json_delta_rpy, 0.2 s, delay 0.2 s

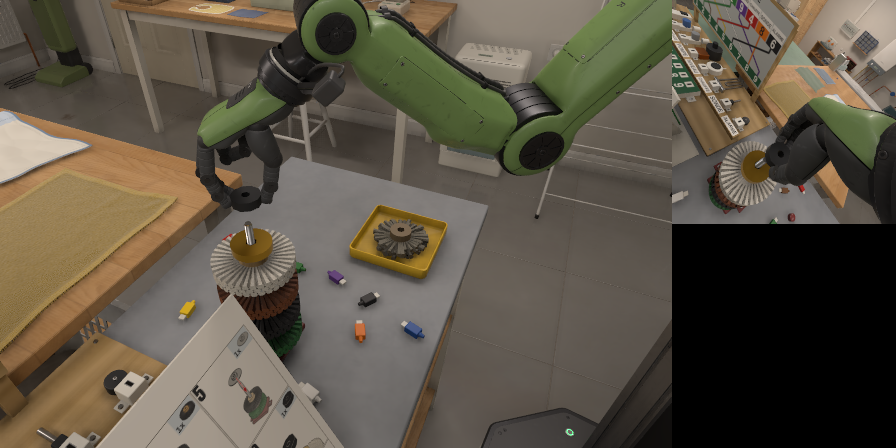R 626 -212 277, 3 -1 -100, 98 -17 3, 29, tips 15 19 124, 24 64 125, 6 62 126, -10 42 56. Camera 604 251 594, -15 -76 -63, -98 21 -1

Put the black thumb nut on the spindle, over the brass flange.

{"arm": {"position": {"x": 0.4, "y": 0.3, "z": -2.9}, "rotation": {"roll": 0.0, "pitch": 0.0, "yaw": 0.2}, "grip": 0.14}}
